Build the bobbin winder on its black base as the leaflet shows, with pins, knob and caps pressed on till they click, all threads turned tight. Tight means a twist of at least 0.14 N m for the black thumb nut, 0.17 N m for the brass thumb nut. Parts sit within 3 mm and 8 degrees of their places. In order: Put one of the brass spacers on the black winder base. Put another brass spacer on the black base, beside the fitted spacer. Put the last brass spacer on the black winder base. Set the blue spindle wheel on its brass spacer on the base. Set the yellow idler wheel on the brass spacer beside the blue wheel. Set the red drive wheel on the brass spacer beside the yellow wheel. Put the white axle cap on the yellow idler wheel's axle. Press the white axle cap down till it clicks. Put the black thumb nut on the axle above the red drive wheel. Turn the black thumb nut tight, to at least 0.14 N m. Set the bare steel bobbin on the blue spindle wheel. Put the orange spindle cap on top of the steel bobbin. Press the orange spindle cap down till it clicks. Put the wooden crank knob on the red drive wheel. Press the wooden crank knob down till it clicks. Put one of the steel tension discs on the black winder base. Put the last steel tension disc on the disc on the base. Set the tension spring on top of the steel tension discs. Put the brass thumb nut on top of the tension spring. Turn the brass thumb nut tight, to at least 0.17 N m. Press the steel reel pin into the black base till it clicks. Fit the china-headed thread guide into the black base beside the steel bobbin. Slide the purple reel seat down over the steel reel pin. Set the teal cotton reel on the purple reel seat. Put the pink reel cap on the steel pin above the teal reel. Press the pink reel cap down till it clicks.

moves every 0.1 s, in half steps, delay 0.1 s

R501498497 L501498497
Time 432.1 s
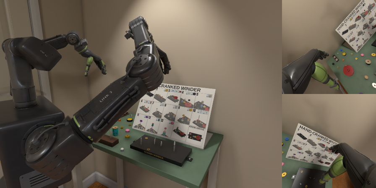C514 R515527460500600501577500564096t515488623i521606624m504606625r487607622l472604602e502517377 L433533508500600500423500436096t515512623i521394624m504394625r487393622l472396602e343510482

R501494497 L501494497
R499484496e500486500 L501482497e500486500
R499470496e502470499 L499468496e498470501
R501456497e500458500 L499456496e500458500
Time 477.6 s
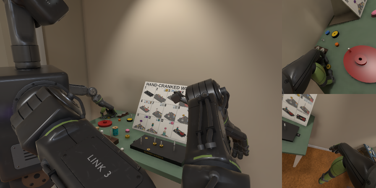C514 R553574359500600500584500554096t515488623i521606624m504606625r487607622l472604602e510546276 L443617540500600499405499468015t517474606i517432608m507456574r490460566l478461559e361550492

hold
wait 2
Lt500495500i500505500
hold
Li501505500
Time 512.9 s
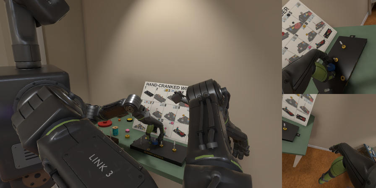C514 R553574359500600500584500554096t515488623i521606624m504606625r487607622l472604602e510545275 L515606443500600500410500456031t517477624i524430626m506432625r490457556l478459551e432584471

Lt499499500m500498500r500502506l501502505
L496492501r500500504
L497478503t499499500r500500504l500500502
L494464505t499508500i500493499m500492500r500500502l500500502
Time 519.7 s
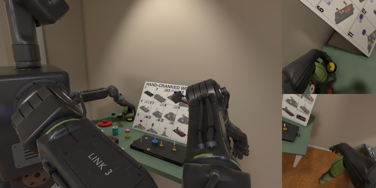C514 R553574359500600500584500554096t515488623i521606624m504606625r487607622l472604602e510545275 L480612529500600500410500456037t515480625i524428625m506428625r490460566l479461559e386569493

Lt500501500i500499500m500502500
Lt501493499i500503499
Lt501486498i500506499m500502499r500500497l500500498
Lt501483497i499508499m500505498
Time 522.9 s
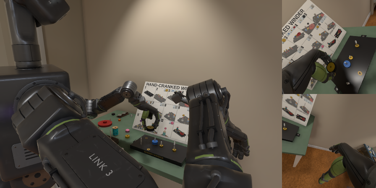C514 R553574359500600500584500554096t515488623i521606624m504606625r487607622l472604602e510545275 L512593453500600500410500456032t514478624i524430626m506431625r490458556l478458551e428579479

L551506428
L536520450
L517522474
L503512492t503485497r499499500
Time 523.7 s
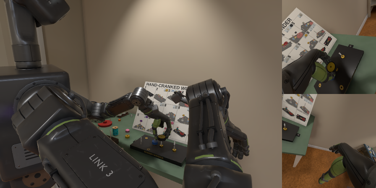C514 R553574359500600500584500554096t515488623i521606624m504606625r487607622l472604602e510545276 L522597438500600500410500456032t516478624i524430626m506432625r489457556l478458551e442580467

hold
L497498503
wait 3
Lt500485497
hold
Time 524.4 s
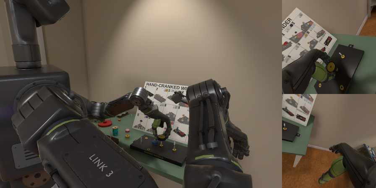C514 R553574359500600500584500554096t515488623i521606624m504606625r487607622l472604602e510545275 L522597438500600500410500456032t516478624i524430626m506432625r489457556l478458551e441580468

hold
L497500503
L497504503
L497508503
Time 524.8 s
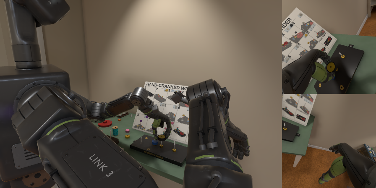C514 R553574359500600500584500554096t515488623i521606624m504606625r487607622l472604602e510545275 L522597438500600500410500456032t515478624i524430625m506432625r489457556l478458551e441580468

L496508501
L496508501
L496508501
L499508501
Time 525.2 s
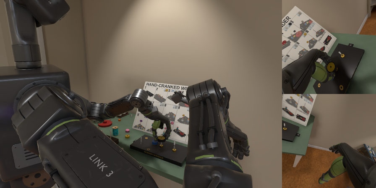C514 R553574359500600500584500554096t515488623i521606624m504606625r487607622l472604602e510545275 L522599439500600500410500456032t515478624i524430625m506432625r489457556l478458551e440581468

L499506501
L497506500
L497506500
L497508500
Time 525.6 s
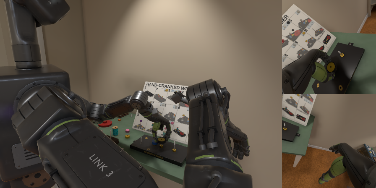C514 R553574359500600500584500554096t515488623i521606624m504606625r487607622l472604602e510545275 L522601439500600500410500456032t515478624i524430625m506432625r489457556l478458551e440581467

L497508503
L497508503
L497508500
L497512500
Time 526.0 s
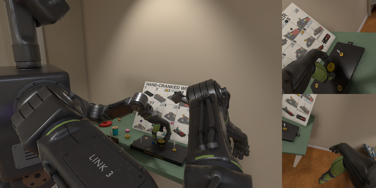C514 R553574359500600500584500554096t515488623i521606624m504606625r487607622l472604602e510545275 L522603439500600500410500456032t515478624i524430626m506432625r489457556l478458551e439582467

L497496503
hold
hold
L497498500
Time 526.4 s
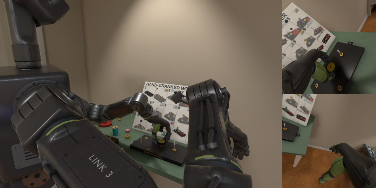C514 R553574359500600500584500554096t515488623i521606624m504606625r487607622l472604602e510545276 L522603439500600500410500456032t515478624i524430625m506432625r489457556l478458551e439582467

hold
hold
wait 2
L496500501
hold
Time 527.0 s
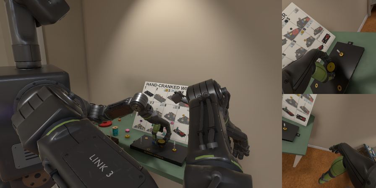C514 R553574359500600500584500554096t515488623i521606624m504606625r487607622l472604602e510545276 L522603439500600500410500456032t515478624i524430625m506432625r489457556l478458551e439582467

L494500500
L496500498
hold
L499500499
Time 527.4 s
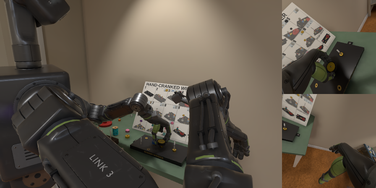C514 R553574359500600500584500554096t515488623i521606624m504606625r487607622l472604602e510545276 L522603439500600500410500456032t515478624i524429625m506432625r489457556l478458551e439583467

hold
hold
L499500501
hold
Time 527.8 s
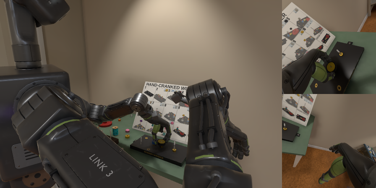C514 R553574359500600500584500554096t515488623i521606624m504606625r487607622l472604602e510545276 L522603438500600500410500456032t514478624i524429625m506432625r489457556l478458551e439582467

L499498501
hold
L497498500
hold
hold
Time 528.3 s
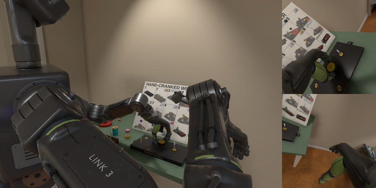C514 R553574359500600500584500554096t515488623i521606624m504606625r487607622l472604602e510545276 L522603439500600500410500456032t514478624i524429625m506432625r489457556l478458551e439582467

hold
L497500503t503485497
L496500504
L494498502
hold
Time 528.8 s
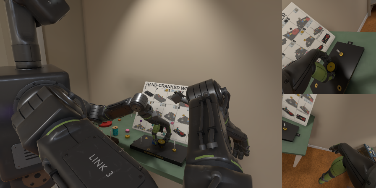C514 R553574359500600500584500554096t515488623i521606624m504606625r487607622l472604602e510545275 L522603439500600500410500456032t516478624i524429626m506432625r489457556l478458551e439582467

L496500498
hold
L497500497t500486497i498510498
L499500496
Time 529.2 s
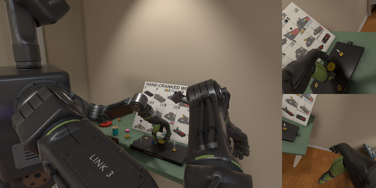C514 R553574359500600500584500554096t515488623i521606624m504606625r487607622l472604602e510545275 L522603439500600500410500456032t516477624i524429626m506432625r489457556l478458551e439583467

L500500497
L500498500
L501498501
L500500503
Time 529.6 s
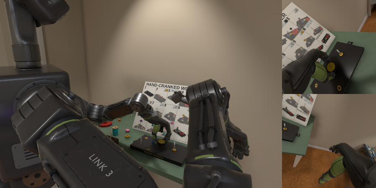C514 R553574359500600500584500554096t515488623i521606624m504606625r487607622l472604602e510545275 L522603439500600500410500456032t515478624i523429626m506432625r489457556l478458551e439582467

L497498503
L496498501
hold
hold
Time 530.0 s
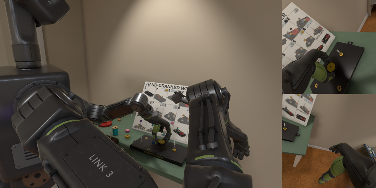C514 R553574359500600500584500554096t515488623i521606624m504606625r487607622l472604602e510545276 L522603439500600500410500456032t515478625i523430626m506432625r489457556l478458551e439582467

hold
L496500504
L493500504
L493500501
L493500498
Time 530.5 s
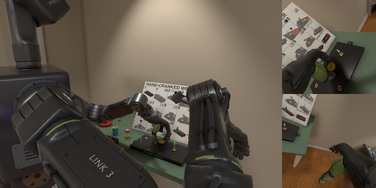C514 R553574359500600500584500554096t515488623i521606624m504606625r487607622l472604602e510545275 L522603439500600500410500456032t516478624i524429626m506432625r489457556l478458551e438583467

L493500495t499485497i499510498m500505499
L496500496
L499500496
L500500497
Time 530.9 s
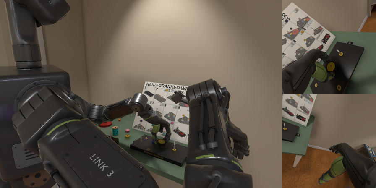C514 R553574359500600500584500554096t515488623i521606624m504606625r487607622l472604602e510545276 L522603438500600500410500456032t514477624i524429626m506431626r489457556l478458551e439583467

L501500499
L501500501
L501498504
L498498504t503486497m500506498
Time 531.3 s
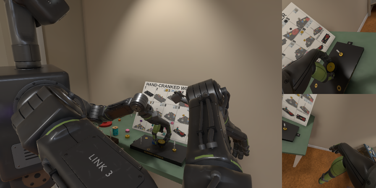C514 R553574359500600500584500554096t515488623i521606624m504606625r487607622l472604602e510545275 L522603438500600500410500456032t513477624i524430626m506431625r489457556l478458551e439583467

L496500501
hold
hold
Lt502489498i499507499m500504499
Lt501496500i500502500m500501500
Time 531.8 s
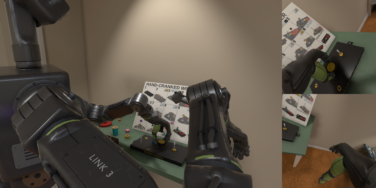C514 R553574359500600500584500554096t515488623i521606624m504606625r487607622l472604602e510545276 L522603439500600500410500456032t514478625i524430626m506432625r489457556l478458551e439583467

Lt500501500i500499500m500499500
Lt500503500i500497500m500497500
Lt500505500i500495500m500495500
Lt500507499i499493499m500491499r500502503l501502504
